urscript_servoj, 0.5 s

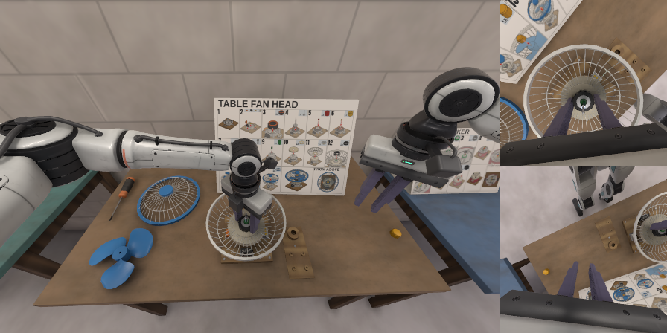R joints 82 67 -68 120 95 -105 86, 380 -300 229, 0 0 -100, 55 84 0, 26. L joints 91 12 -102 96 89 -78 -139, 410 -1 100, 0 1 -100, -68 -73 -1, 51. Torso joints 399. Base. Camera 153 -3 574, 73 -3 -68, -4 -100 0
servoj([1.4281, 1.1647, -1.1825, 2.0864, 1.6498, -1.8242, 1.4984]) # right
rq_move(203) # right
servoj([1.5817, 0.2120, -1.7868, 1.6725, 1.5565, -1.3619, -2.4270]) # left
rq_move(154) # left
set_torso([0.399])
set_base([0.000, 0.000, 0.0000])

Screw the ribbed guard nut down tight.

servoj([1.5799, 0.2137, -1.7845, 1.6721, 1.5527, -1.3619, -2.9141]) # left
rq_move(132) # left
set_base([0.000, 0.000, 0.0003])
